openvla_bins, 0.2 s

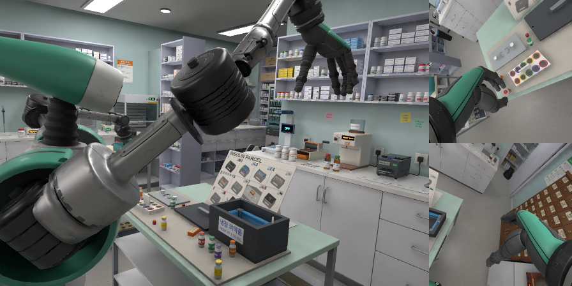R 238 -123 658, -5 99 15, 92 -1 38, 96, tips 15 -12 123, 21 106 124, 4 106 125, -13 107 122, -28 104 102. L -394 107 1334, -34 94 3, -64 -20 -74, 21, tips 15 -29 124, 24 -65 125, 6 -65 125, -10 -41 66, -21 -39 60. Base. Camera 523, 4 -99 -15

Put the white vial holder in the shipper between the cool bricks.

128 128 128 128 128 128 255 128 128 128 128 128 128 128 128 128 128 128 128 128 128 128 131 146 130 130 126 116 56 128 128 128 128 128 128 128 128 128 128 128 128 128 128 128 128 128 128
